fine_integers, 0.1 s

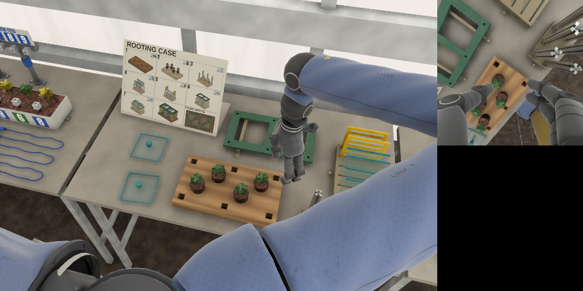R 673 -349 218, 1 0 -100, -83 -56 -1, 65, tips 0 -45 177, 15 43 178, -15 43 178. Base. Camera 31 -343 1111, 59 17 -79, 27 -96 -1
67326,-34949,21850,-27663,14761,-49,6516,0,-4454,17685,1517,4318,17819,-1517,4306,17808,0,0,0

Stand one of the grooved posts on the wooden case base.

65357,-39479,23286,-27984,14309,-28,4332,0,-3254,17685,1517,3118,17819,-1517,3106,17808,0,0,-2
